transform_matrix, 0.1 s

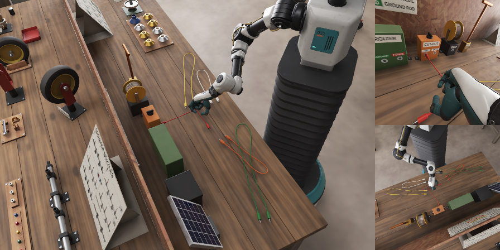R 294 -465 65, 40 3 -92, 5 -100 -2, 10, tips 17 29 106, 18 65 107, 6 44 74, -10 40 66, -21 39 60. Base. Camera 1268 3 1313, -55 -31 -78, -43 90 -5
matrix: 0.915 0.050 0.400 0.294 0.040 -0.999 0.034 -0.465 0.401 -0.015 -0.916 0.065; gripper: 0.010; thumb: 0.017 0.029 0.106; index: 0.018 0.065 0.107; middle: 0.006 0.044 0.074; ring: -0.010 0.040 0.066; little: -0.021 0.039 0.060
base: 0.000 0.000 0.000

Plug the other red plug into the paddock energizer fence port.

matrix: 0.884 0.265 0.386 0.274 0.241 -0.964 0.109 -0.432 0.401 -0.004 -0.916 0.048; thumb: 0.018 0.028 0.106
